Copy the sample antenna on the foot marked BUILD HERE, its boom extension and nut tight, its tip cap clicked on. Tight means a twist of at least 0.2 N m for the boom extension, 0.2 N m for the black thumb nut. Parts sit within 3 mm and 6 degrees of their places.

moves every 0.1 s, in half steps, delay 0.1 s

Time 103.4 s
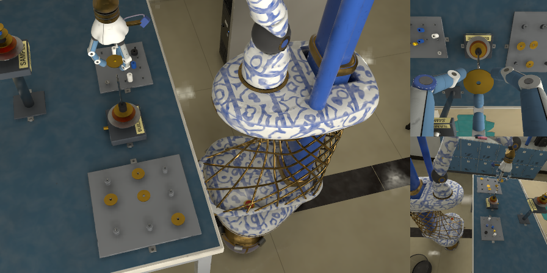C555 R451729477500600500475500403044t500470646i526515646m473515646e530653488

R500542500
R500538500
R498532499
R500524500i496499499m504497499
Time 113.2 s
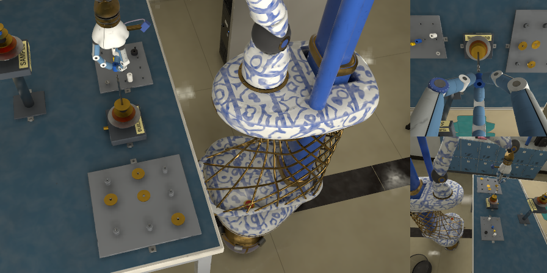C555 R450733476500600500475500403013t500486646i513507646m488508646e529653488

R499522502
R500516500
R500512500
hold
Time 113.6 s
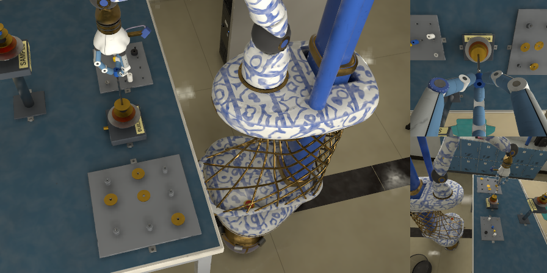C555 R450738477500600500475500403013t500486646i513507646m488508646e528653487

hold
Ri491496496m506496497
hold
R500502500
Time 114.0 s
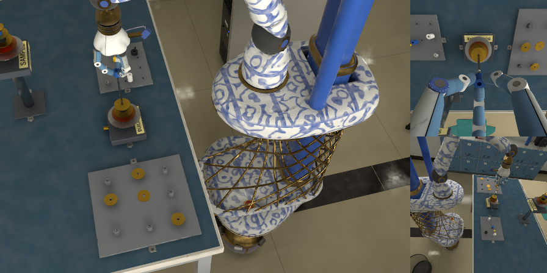C555 R451738477500600500475500403013t500486646i513507646m487508646e528653487

R500514500
R500530500
R499548502
R499560502
